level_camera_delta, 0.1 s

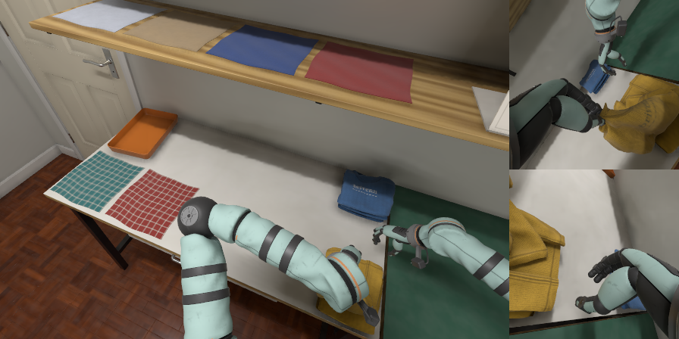R 431 724 359, 4 100 -8, -54 9 84, 35, tips 13 15 104, 17 63 105, 4 63 105. L 236 599 239, 4 99 10, -59 10 -80, 0, tips 11 -35 104, 18 -43 106, 4 -39 104. Base. Camera 1641, 4 74 67, 100 -5 0

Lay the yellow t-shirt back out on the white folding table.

R500500500500500500501t500500500i500500499m500500500 L500501500t508462475i496528483m501512492 B500500500
